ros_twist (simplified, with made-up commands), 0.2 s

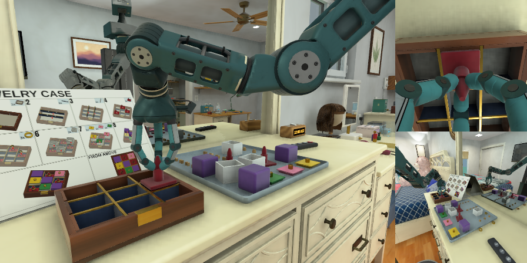R 427 373 94, -2 1 -100, -84 54 2, 10, tips 0 -13 152, 12 7 152, -12 7 152. Base. Camera -12 586 238, 79 -59 -15, -60 -80 -2

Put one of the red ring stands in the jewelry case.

twist: {linear: {x: -0.001, y: 0.002, z: -0.056}, angular: {x: 0.00, y: 0.00, z: 0.00}}
gripper: {position: 0.000}
thumb: {thumb_x: 0.000, thumb_y: 0.000, thumb_z: 0.000}
index: {index_x: 0.000, index_y: 0.000, index_z: 0.000}
middle: {middle_x: 0.000, middle_y: 0.000, middle_z: 0.000}
cmd_vel: {linear: {x: 0.000, y: 0.000}, angular: {z: 0.00}}
